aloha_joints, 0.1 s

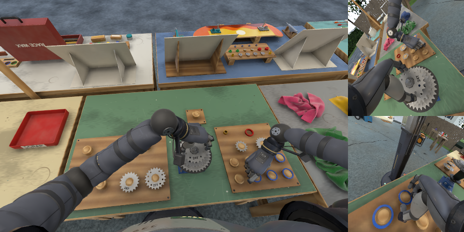R joints 28 66 -68 87 104 -77 -108, 265 -372 15, -24 -10 -96, -51 86 4, 31, tips 16 15 107, 16 79 107, 6 44 74, -10 40 66, -22 39 59. L joints 30 10 -58 112 -138 80 169, 352 -104 171, 0 -1 -100, -14 99 -1, 75, tips 15 -1 125, 24 -89 126, 6 -92 125, -10 -43 56, -22 -42 51. Torso joints 849. Base. Head -5 55. Camera 122 -6 720, 57 -5 -82, -8 -100 0
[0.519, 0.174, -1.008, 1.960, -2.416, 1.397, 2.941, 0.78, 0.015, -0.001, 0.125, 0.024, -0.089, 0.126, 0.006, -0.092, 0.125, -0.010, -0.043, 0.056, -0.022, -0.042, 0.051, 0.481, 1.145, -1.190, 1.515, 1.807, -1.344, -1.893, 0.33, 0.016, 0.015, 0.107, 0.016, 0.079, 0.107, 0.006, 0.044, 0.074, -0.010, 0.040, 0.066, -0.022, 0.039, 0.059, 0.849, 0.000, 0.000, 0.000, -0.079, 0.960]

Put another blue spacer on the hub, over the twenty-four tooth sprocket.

[0.513, 0.176, -1.011, 1.951, -2.419, 1.385, 2.934, 0.63, 0.016, -0.016, 0.125, 0.023, -0.081, 0.126, 0.006, -0.084, 0.125, -0.011, -0.043, 0.057, -0.022, -0.042, 0.051, 0.478, 1.135, -1.191, 1.501, 1.802, -1.340, -1.899, 0.26, 0.017, 0.020, 0.106, 0.016, 0.074, 0.107, 0.006, 0.044, 0.074, -0.010, 0.040, 0.066, -0.021, 0.039, 0.059, 0.849, 0.000, 0.000, 0.000, -0.078, 0.960]
